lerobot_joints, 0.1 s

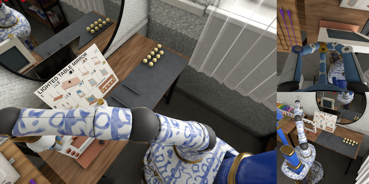R joints -44 41 -10 51 7 89 149, 500 363 288, 0 0 -100, -39 -92 0, 23, tips 0 -19 145, 17 10 146, -17 9 146. Torso joints 469. Base. Camera 171 277 905, 30 -41 -86, -80 -60 0
{"j1.pos": -44.1, "j2.pos": 40.8, "j3.pos": -10.2, "j4.pos": 51.0, "j5.pos": 6.9, "j6.pos": 88.7, "j7.pos": 149.1, "grip.pos": 16, "thumb_x.pos": 0.0, "thumb_y.pos": -19.2, "thumb_z.pos": 145.3, "index_x.pos": 17.3, "index_y.pos": 10.4, "index_z.pos": 145.7, "middle_x.pos": -17.2, "middle_y.pos": 9.5, "middle_z.pos": 145.6, "t1.pos": 469.0, "forward.pos": 0.0, "left.pos": 0.0, "turn_left.pos": 0.0}

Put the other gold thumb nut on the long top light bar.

{"j1.pos": -41.4, "j2.pos": 40.2, "j3.pos": -4.6, "j4.pos": 51.7, "j5.pos": 3.7, "j6.pos": 88.0, "j7.pos": 121.0, "grip.pos": 18, "thumb_x.pos": 0.0, "thumb_y.pos": -21.1, "thumb_z.pos": 145.3, "index_x.pos": 19.3, "index_y.pos": 10.4, "index_z.pos": 145.7, "middle_x.pos": -18.1, "middle_y.pos": 10.4, "middle_z.pos": 145.5, "t1.pos": 468.9, "forward.pos": 0.0, "left.pos": -0.1, "turn_left.pos": 0.0}
